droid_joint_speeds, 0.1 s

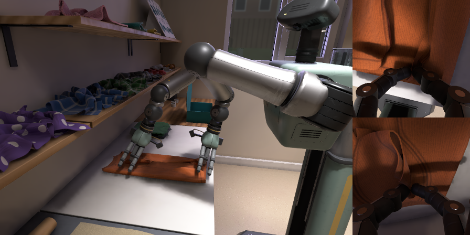R joints 97 7 -113 74 -55 -5 71, 677 24 798, 38 13 -92, -1 99 14, 0, tips 0 -11 144, 23 91 139, 0 7 146, -23 87 140. L joints 109 -10 -114 117 -72 -3 -49, 376 -28 788, 24 14 -96, 14 -98 -11, 0, tips 0 11 144, 23 -87 141, 0 -7 145, -23 -88 140. Torso joints 625. Base. Camera 364 789 1268, 15 -93 -32, -99 -17 2

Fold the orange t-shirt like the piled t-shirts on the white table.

[-0.01, -0.03, 0.01, -0.03, -0.01, 0.00, 0.00, 0.77, 0.000, -0.015, 0.000, 0.000, -0.013, 0.012, 0.000, 0.032, -0.002, 0.000, 0.037, -0.031, 0.00, 0.02, 0.00, 0.02, 0.00, -0.01, 0.00, 0.77, 0.000, 0.019, -0.009, 0.000, -0.027, -0.020, 0.000, -0.024, -0.002, 0.000, -0.013, -0.003, 0.000, 0.000, 0.000, 0.00]
